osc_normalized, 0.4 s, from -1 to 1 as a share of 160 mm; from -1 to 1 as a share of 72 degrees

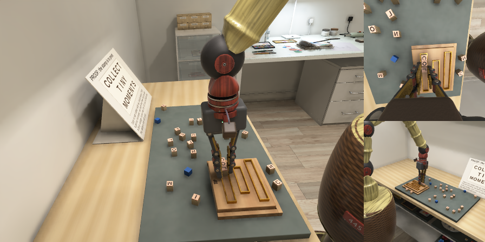R 462 -200 72, -6 3 -100, -93 35 6, 15. Camera 703 157 472, -30 -80 -53, -93 38 -5

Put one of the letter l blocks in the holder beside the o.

[-0.007, -0.012, -0.013, -0.018, -0.034, 0.000, 1.00]
